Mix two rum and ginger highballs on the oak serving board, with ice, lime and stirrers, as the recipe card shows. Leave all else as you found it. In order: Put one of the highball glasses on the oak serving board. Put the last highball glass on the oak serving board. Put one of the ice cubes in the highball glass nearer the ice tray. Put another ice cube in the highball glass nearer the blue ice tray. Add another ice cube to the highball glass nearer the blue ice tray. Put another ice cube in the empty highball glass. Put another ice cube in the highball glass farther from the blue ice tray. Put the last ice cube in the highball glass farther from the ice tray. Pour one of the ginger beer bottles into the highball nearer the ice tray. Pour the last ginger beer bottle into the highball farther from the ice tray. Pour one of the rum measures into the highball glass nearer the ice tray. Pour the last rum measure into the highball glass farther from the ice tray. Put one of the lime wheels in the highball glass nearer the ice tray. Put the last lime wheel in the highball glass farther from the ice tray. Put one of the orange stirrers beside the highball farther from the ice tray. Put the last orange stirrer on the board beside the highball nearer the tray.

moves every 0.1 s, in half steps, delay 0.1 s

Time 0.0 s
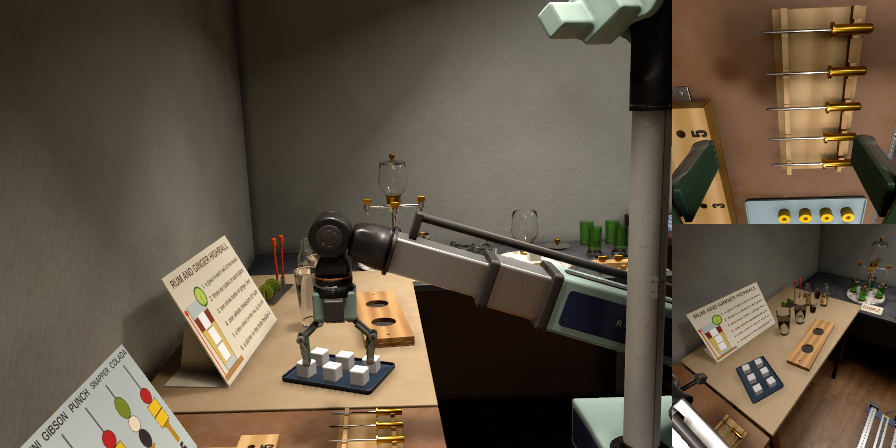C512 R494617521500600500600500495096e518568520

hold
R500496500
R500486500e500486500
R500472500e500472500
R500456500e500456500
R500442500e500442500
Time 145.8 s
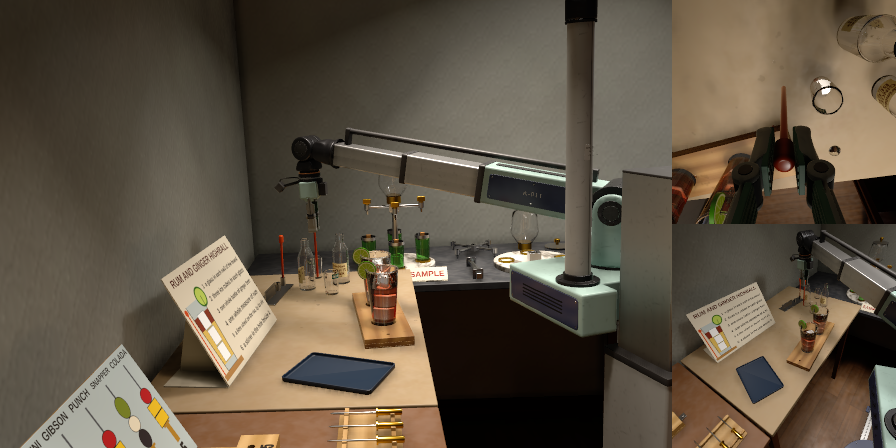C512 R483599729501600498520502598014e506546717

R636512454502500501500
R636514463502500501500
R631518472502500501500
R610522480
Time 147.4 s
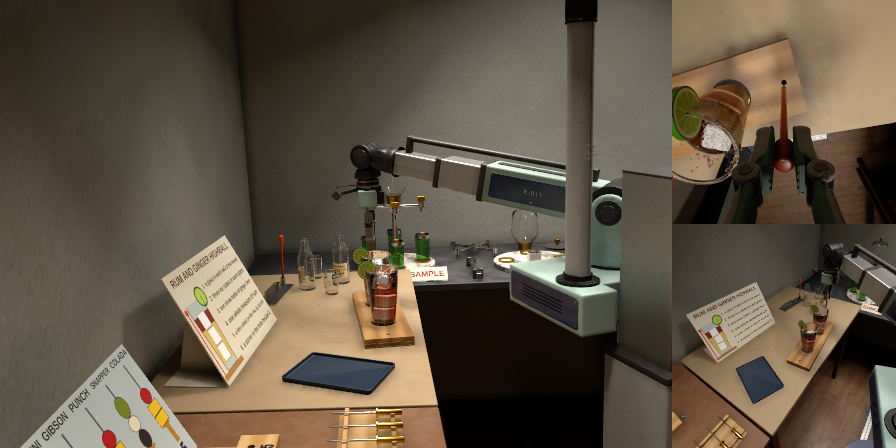C512 R519607720500600500520500598014e539554707

R500536500
R500530500
R500530500
R500530500
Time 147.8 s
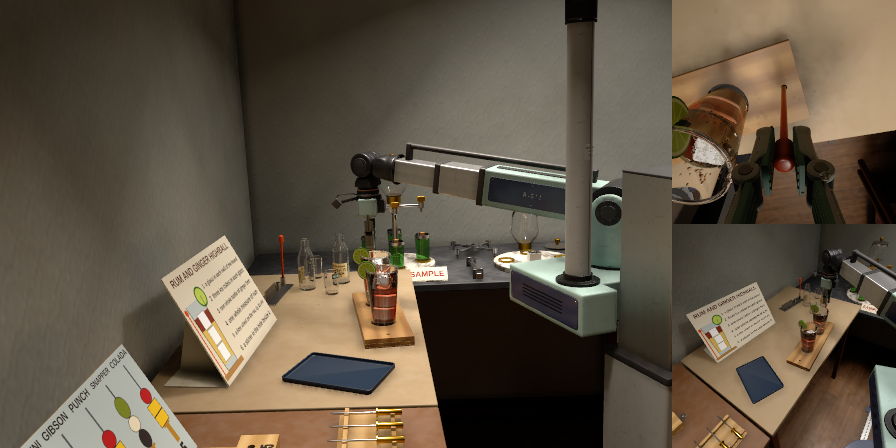C512 R518612720500600500520500598014e539559707

R500522500
R500512500
hold
hold
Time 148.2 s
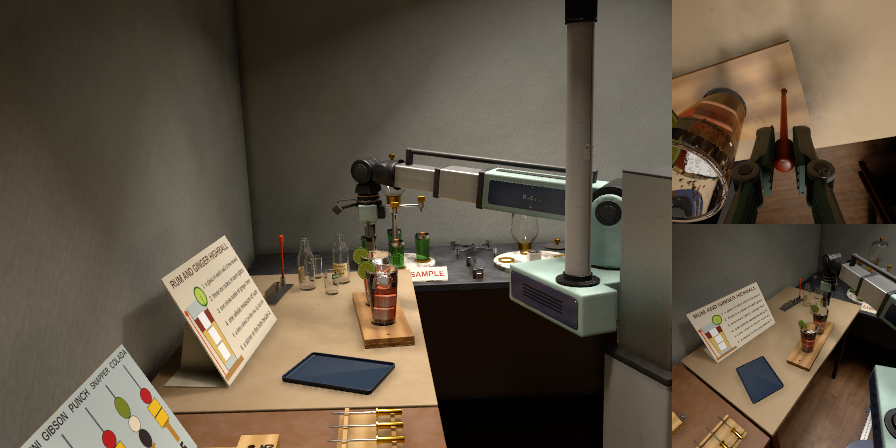C512 R518616720500600500520500598014e539561707

hold
R500500500500500500513
hold
hold
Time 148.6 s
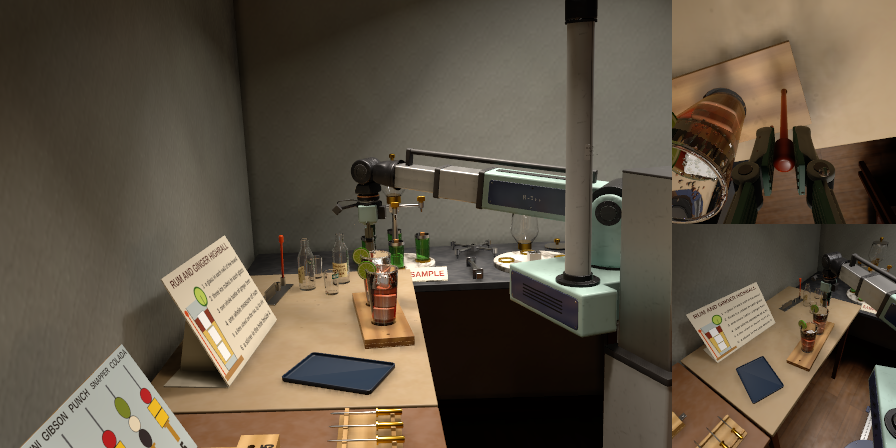C512 R518616720500600500520500598025e539561707

hold
hold
hold
R500480500
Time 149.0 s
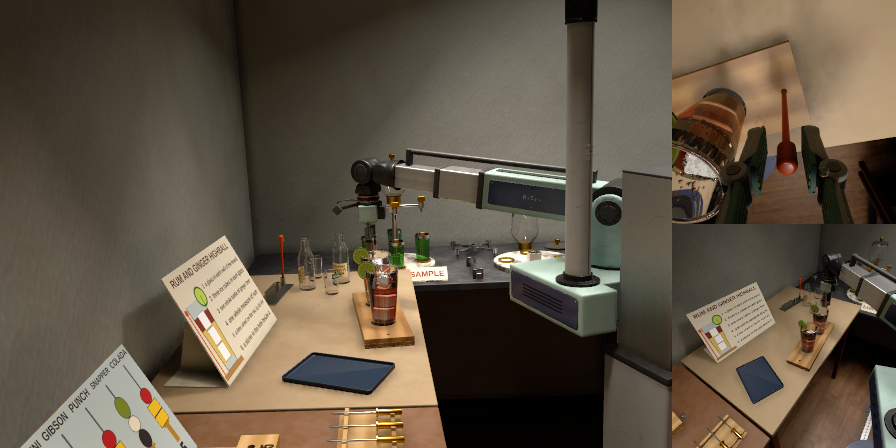C512 R518616720500600500520500598027e539561707

R498456501
R490432507
R476422518
R446430541
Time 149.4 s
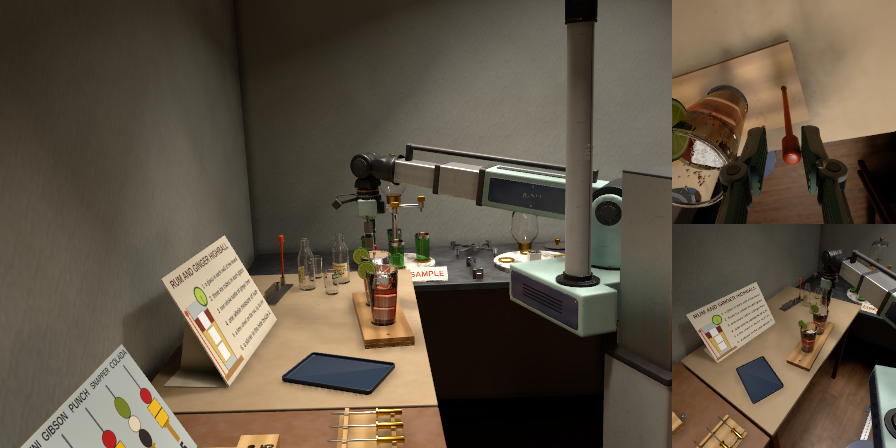C512 R518609721500600500520500598027e537554708

R420444560500500500503
R398460577
R390474584
R387484586
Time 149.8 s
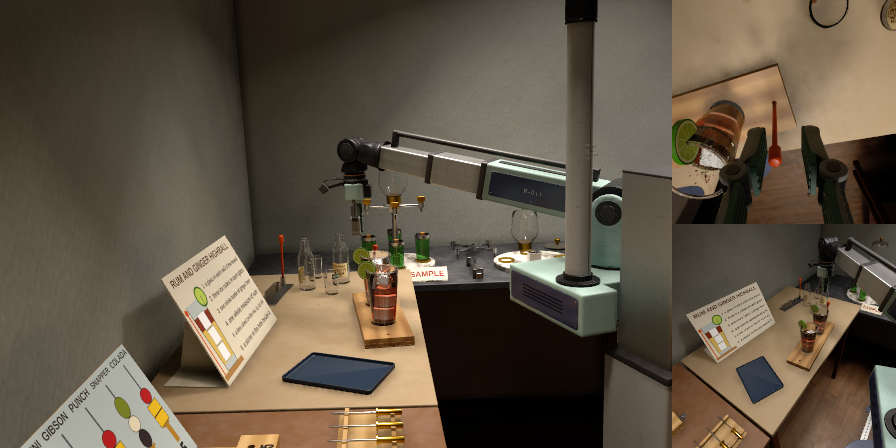C512 R503599732500600500520500598030e523547718

R385492587
R383496587
R383500587
R383504587
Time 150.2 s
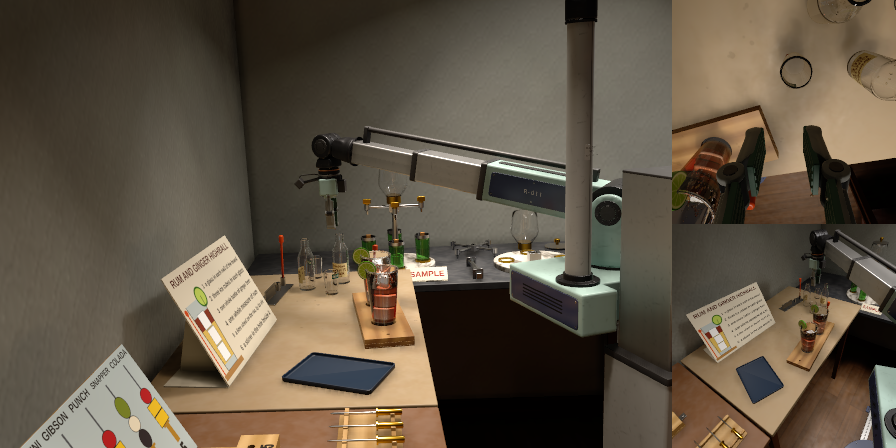C512 R484598746501600500520500598030e505546732

R385506587
R385510587
R385514587
R385518585
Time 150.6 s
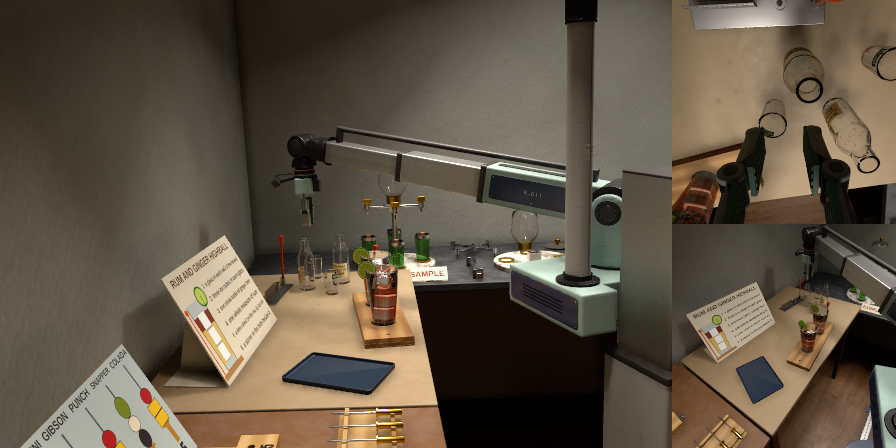C512 R468599758501600500520500598030e486546746

R393520581
R411522568
R433522551
R460518530
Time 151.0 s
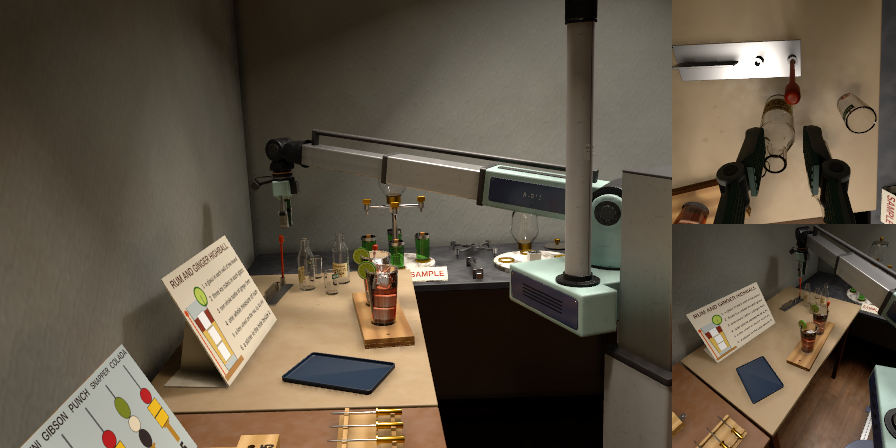C512 R452603771501600500520500598030e471549758

hold
hold
hold
hold
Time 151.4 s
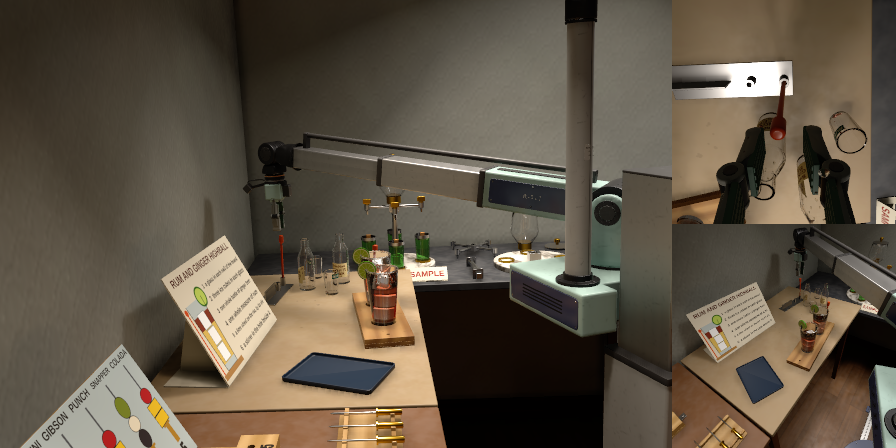C512 R448604773500600500520500598030e469550759

R504510493503500503500
R508522488507500504500
R508540486509500505500
R505552491507500504500
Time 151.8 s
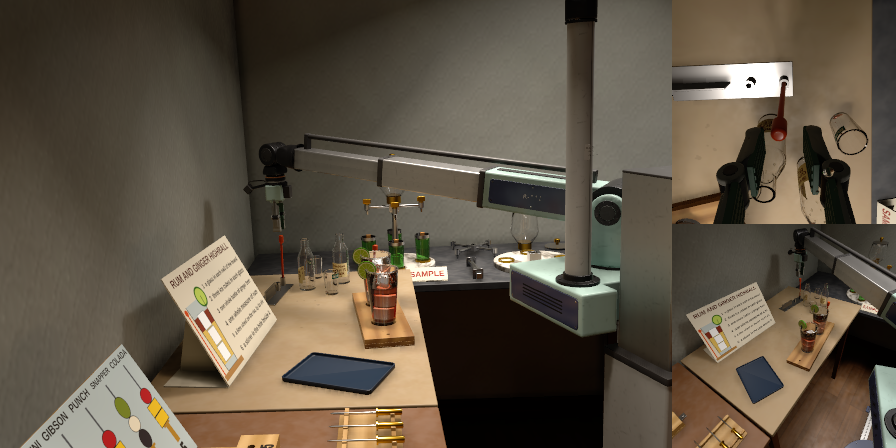C512 R449606772499600502520498598030e471553756

R503556497505500504500
R500550500
R499532502
hold
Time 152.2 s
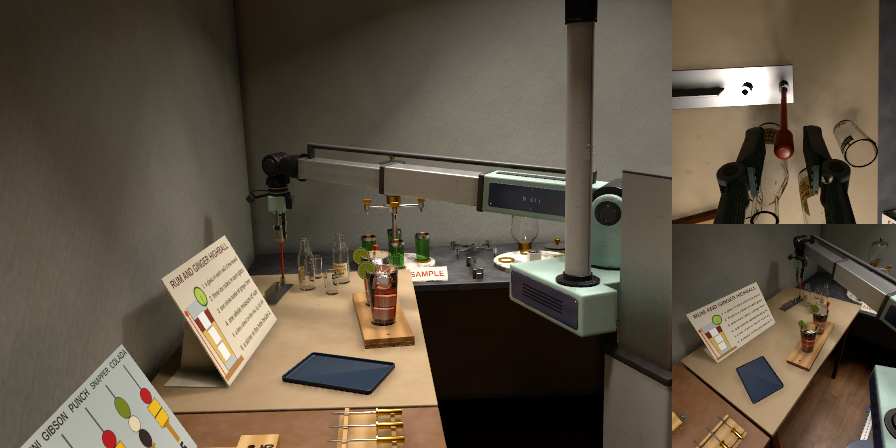C512 R449615772497600505520496598030e472560755

R500506500
R500502500500500500482
hold
hold
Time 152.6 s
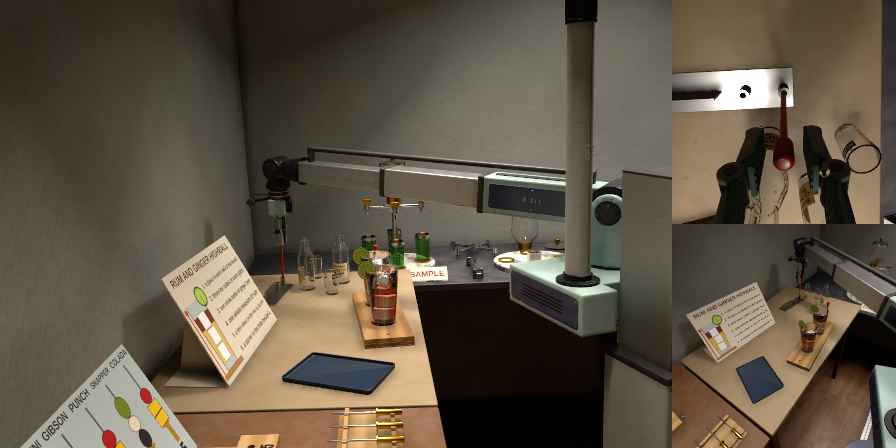C512 R449616772497600505520496598030e472561755

hold
hold
hold
hold
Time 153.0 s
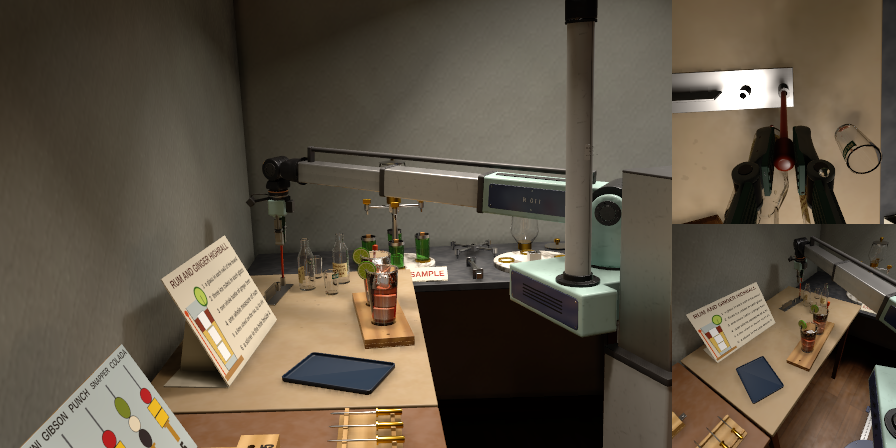C512 R449616772497600505520496598014e472561755

hold
R501480498
R501458496
R501438484
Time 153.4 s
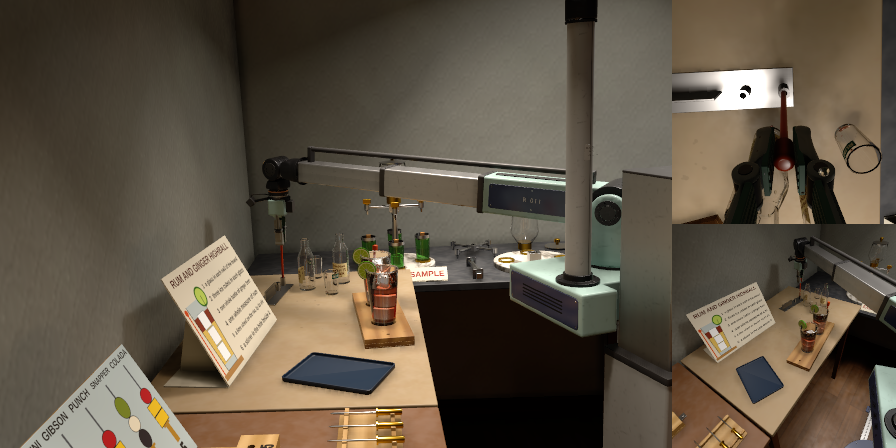C512 R449615772497600505520496598014e472559755

R502432465
R502440430
R505452399
R509464376498500499500
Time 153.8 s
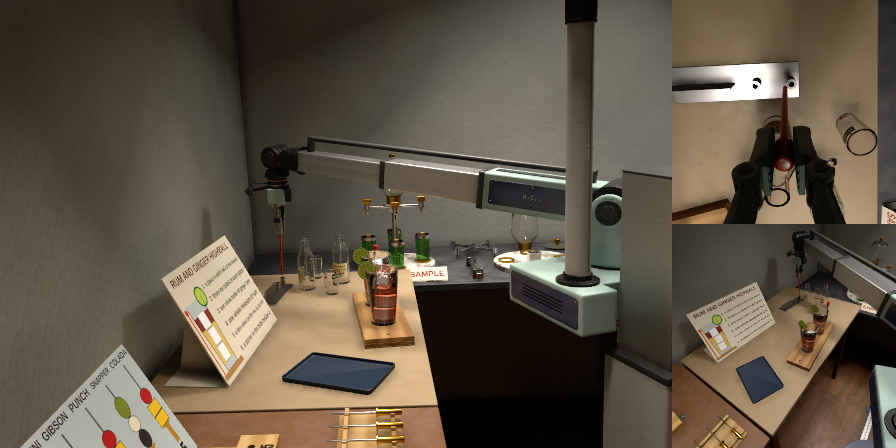C512 R450604763497600505520496598014e472550746

R513474362
R521482358
R525486357499500498500
R533488358
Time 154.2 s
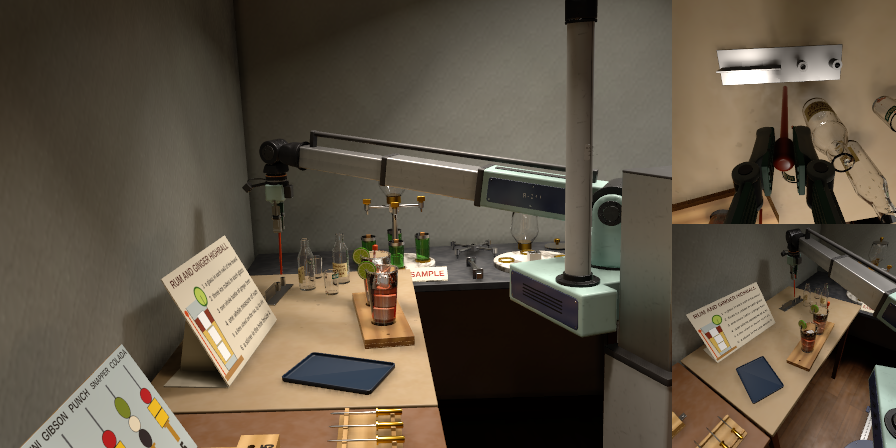C512 R452600743497600504520496598014e476547726

R537490359
R543494360498500499500
R549496362
R553498363496500499500
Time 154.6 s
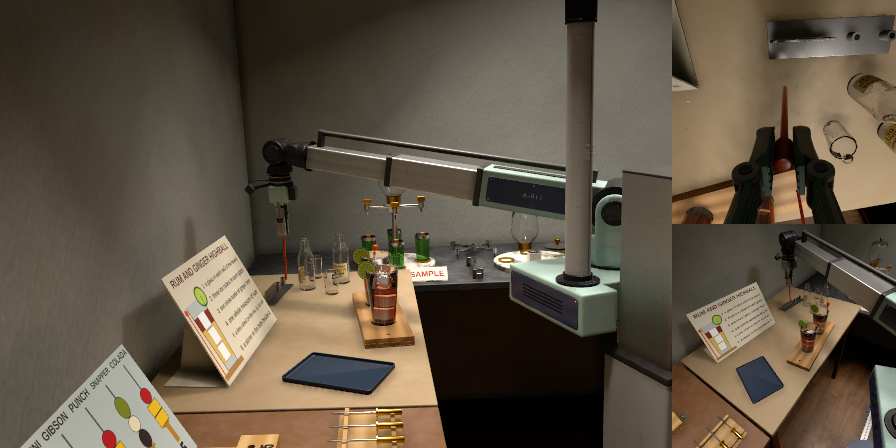C512 R458599721498600504520496598014e483546706

R556498366
R562498368
R567500370
R573500373498500499500
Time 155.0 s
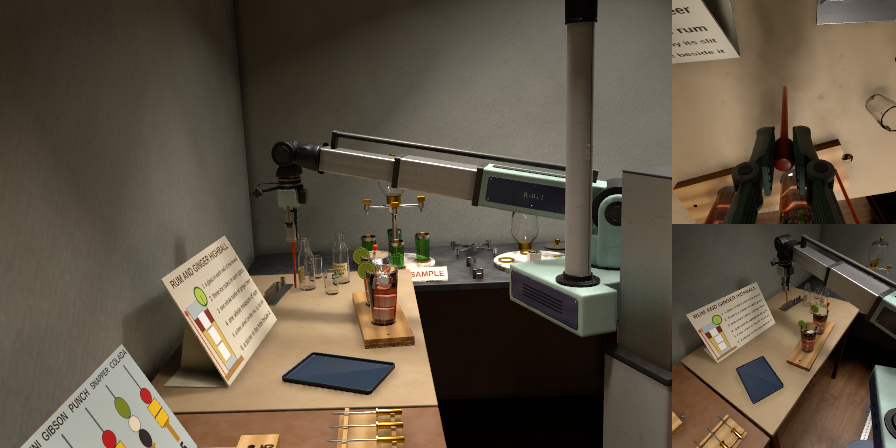C512 R467599699498600503520497598014e493546687

R576502374
R581504380
R585504381498500499500
R590506385
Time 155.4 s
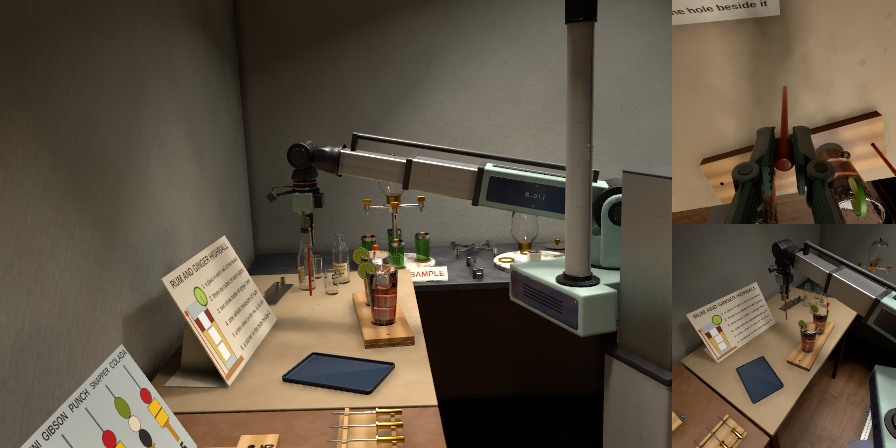C512 R481599677498600503520498598014e506547669

R593506388497500497500
R598508393
R601508396
R606508400
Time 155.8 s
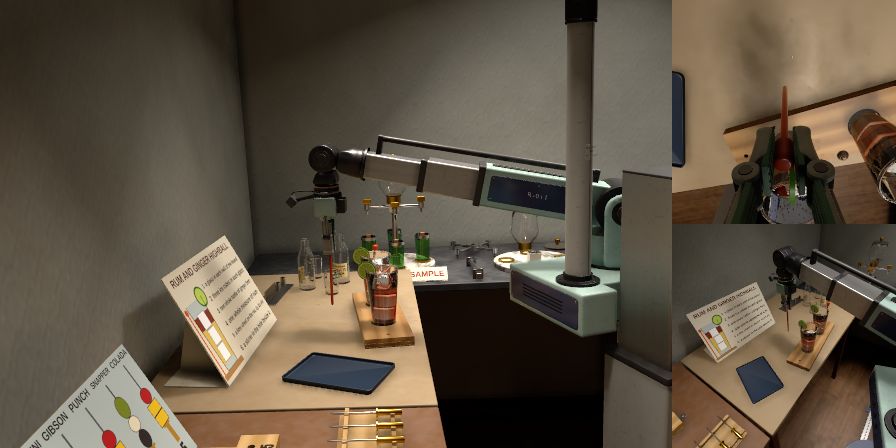C512 R494600661499600502520499598014e521548654

R609510405498500499500
R611512412
R609514419
R594516436498500499500
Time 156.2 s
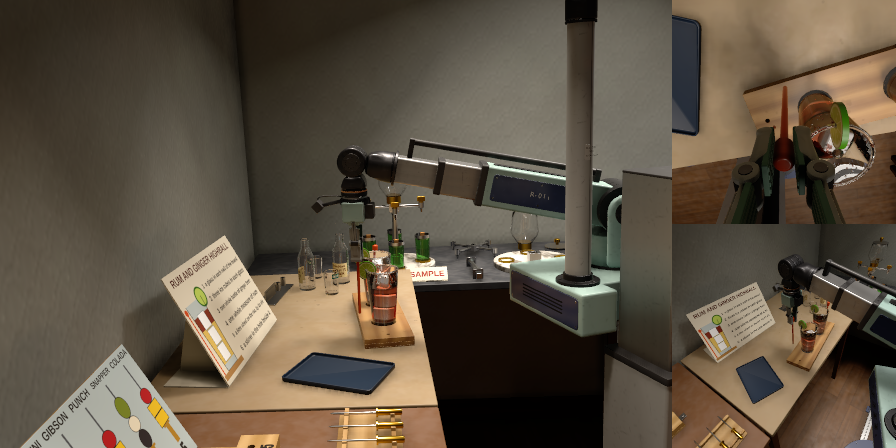C512 R511601646499600501520499598014e538550641

R574518453
R545514474
hold
hold
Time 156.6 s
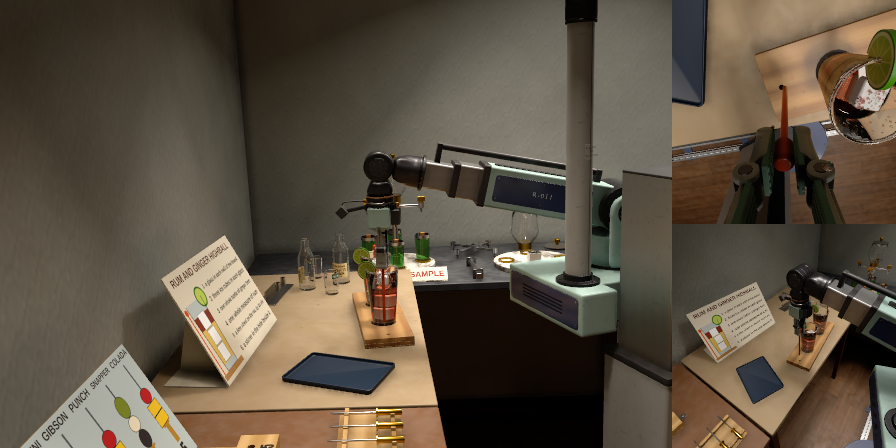C512 R523604638499600501520499598014e548552636

hold
hold
R501514498499500498500
R499530496497500497500
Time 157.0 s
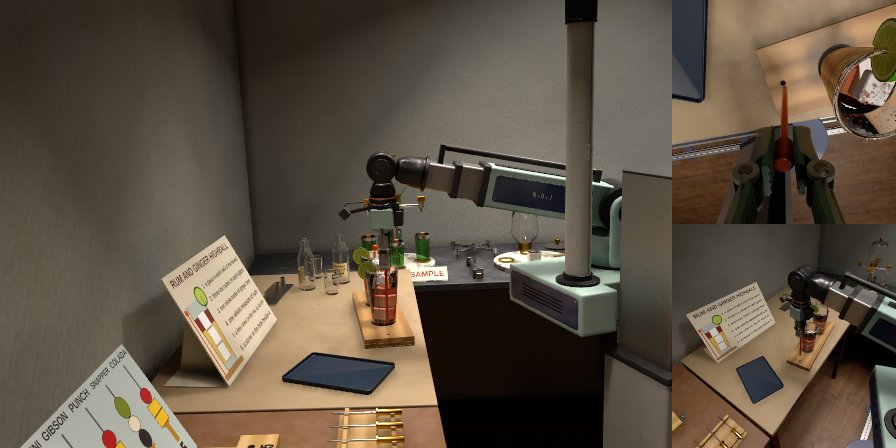C512 R523604638500600500520500598014e548553636

R499538496
R499538498
R500534500
R500532500
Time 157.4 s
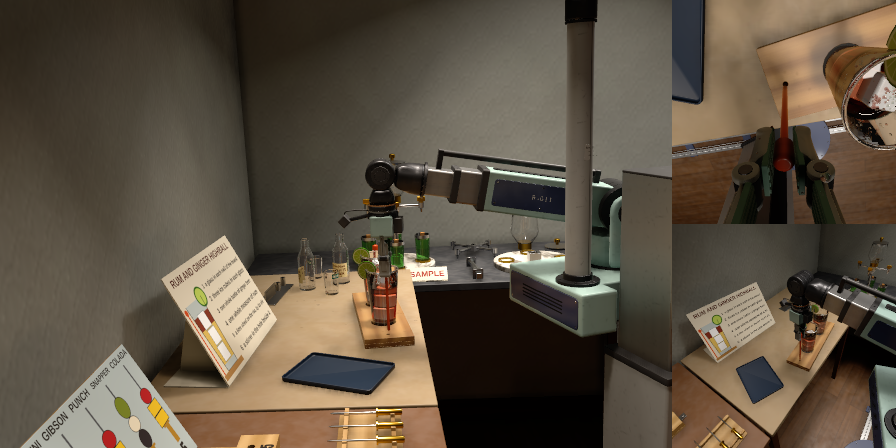C512 R523610638501600499520501598014e547558637

R500530500
R500530500
R500522500
hold
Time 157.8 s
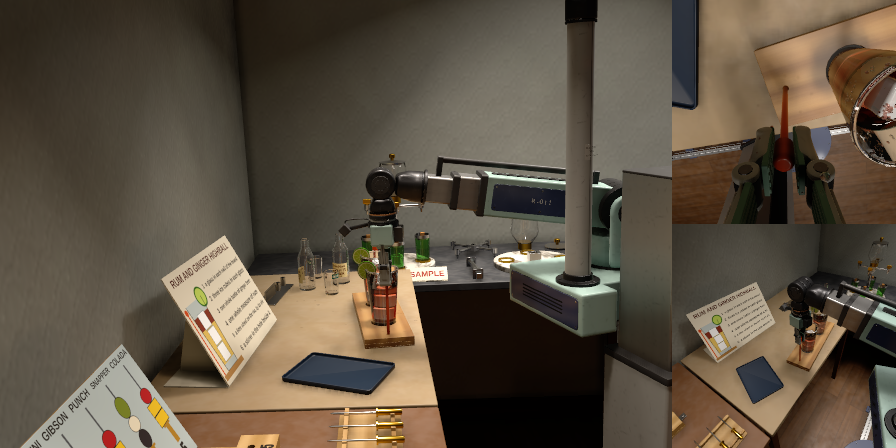C512 R523615638501600499520501598014e547562637

hold
hold
hold
R500500500500500500513
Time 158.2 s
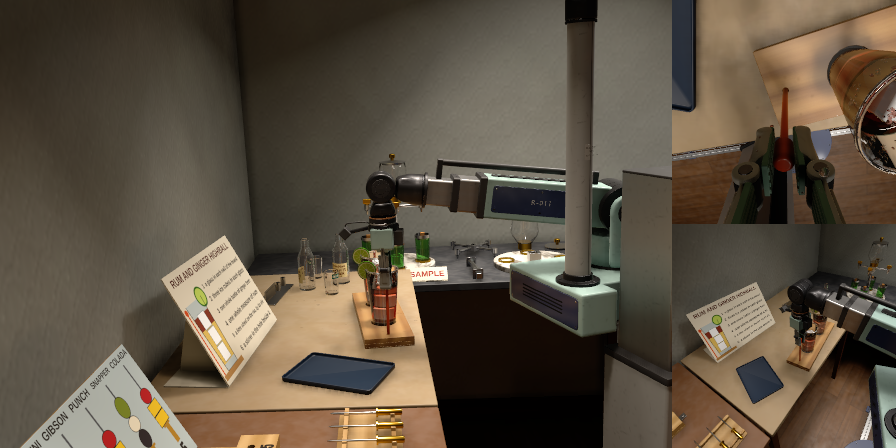C512 R523616638501600499520501598014e547562637

hold
hold
hold
hold
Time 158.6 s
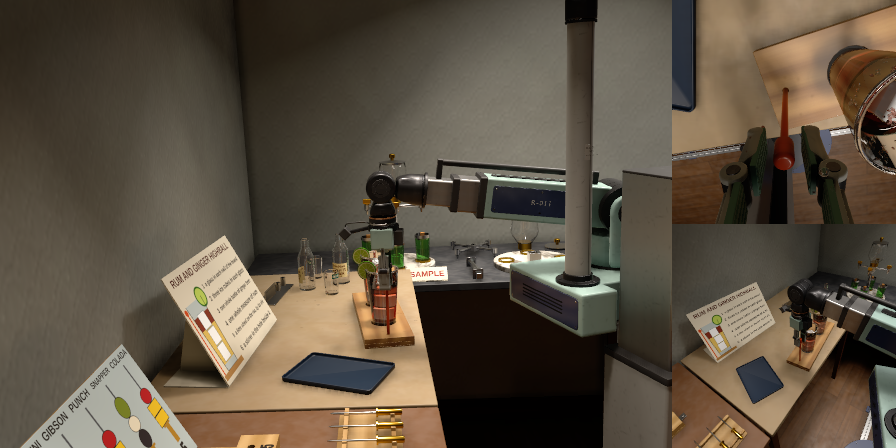C512 R523616638501600499520501598027e547562637

hold
R500484500
R500464500500500500540
R502436501500500500540
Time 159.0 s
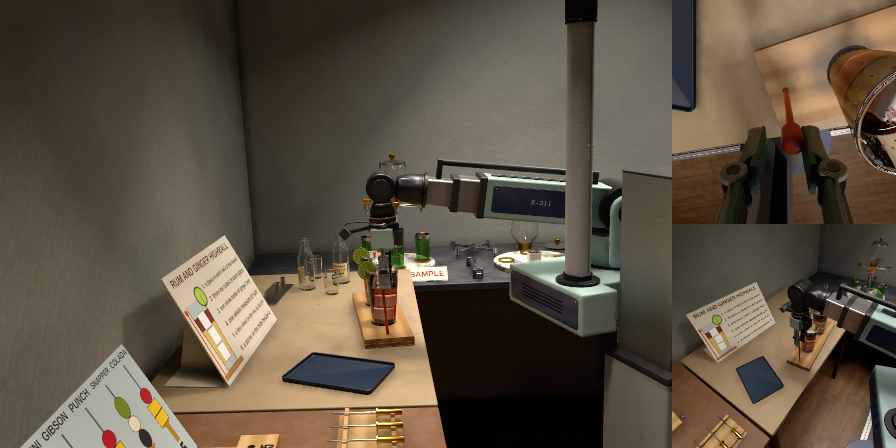C512 R523615638501600499520501598027e547560637

R508416500500500500540
R523406499500500500540
R538408499500500500540
R542424498500500500526
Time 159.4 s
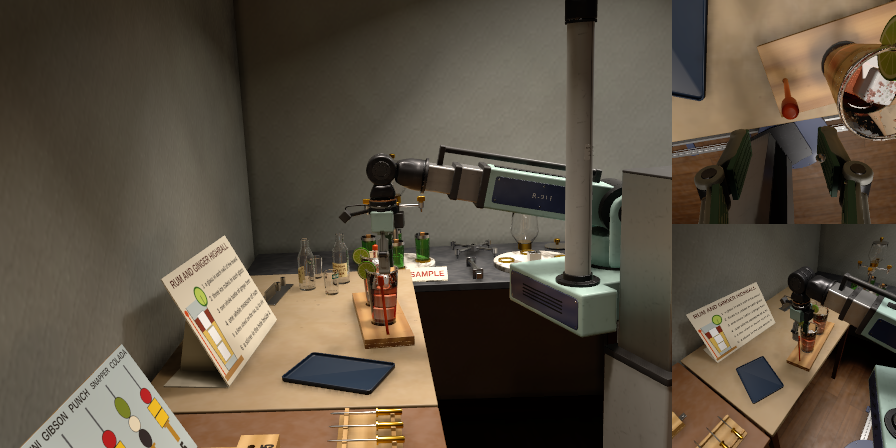C512 R525602638501600499520501598076e550549636

R536444498
R523466499
hold
hold
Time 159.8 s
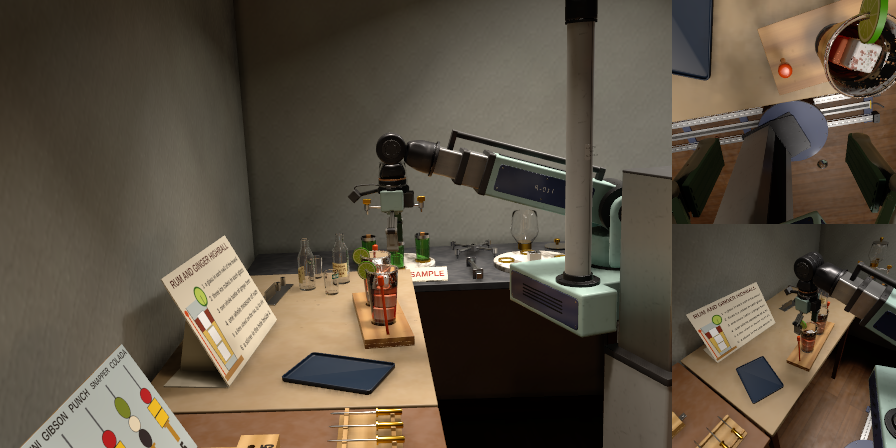C512 R530593637500600499520501598090e554543636

hold
hold
hold
hold
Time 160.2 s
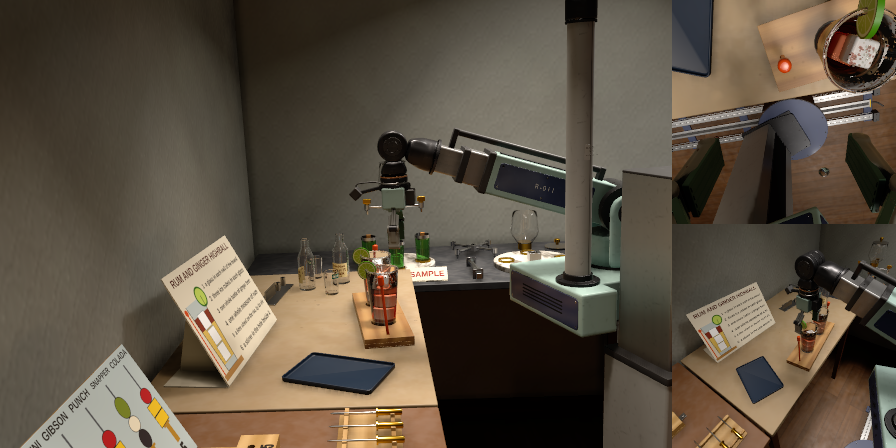C512 R531592637501600499520501598090e554543636

hold
hold
hold
hold
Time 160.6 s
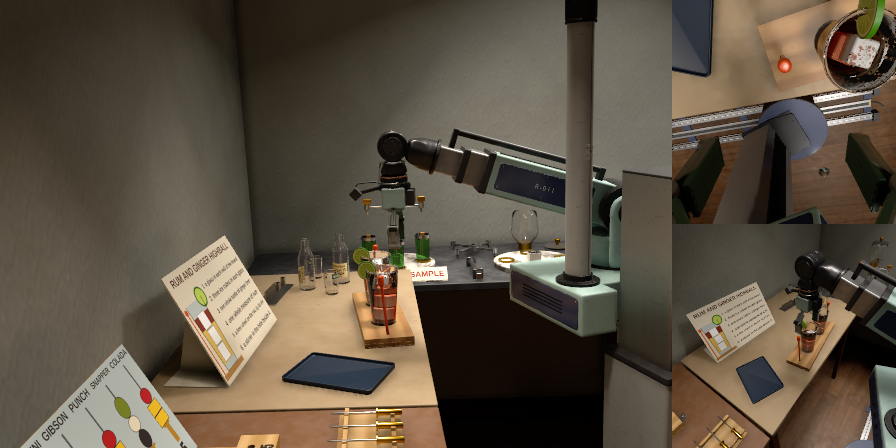C512 R531592637501600499520501598090e554543636

hold
hold
hold
hold
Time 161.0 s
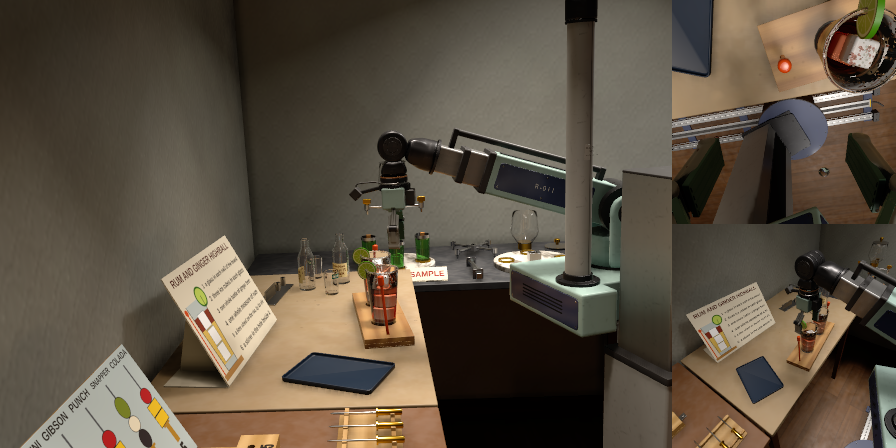C512 R531592637501600499520501598090e554543636

hold
hold
hold
hold
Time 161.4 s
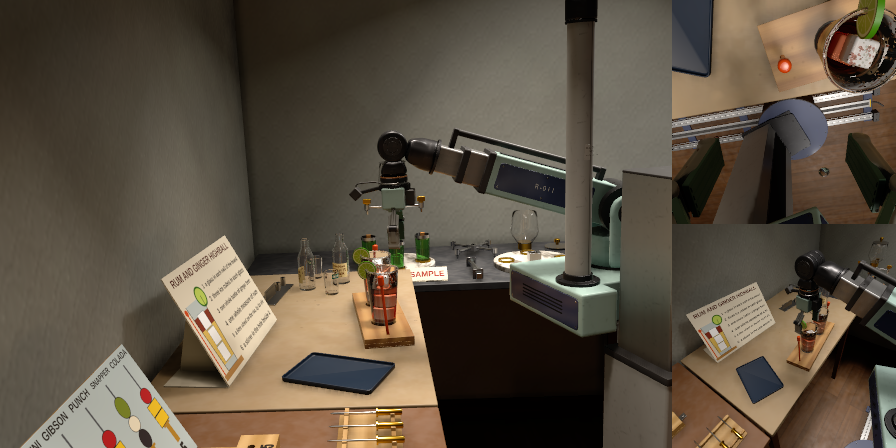C512 R531592637501600499520501598090e554543636

done
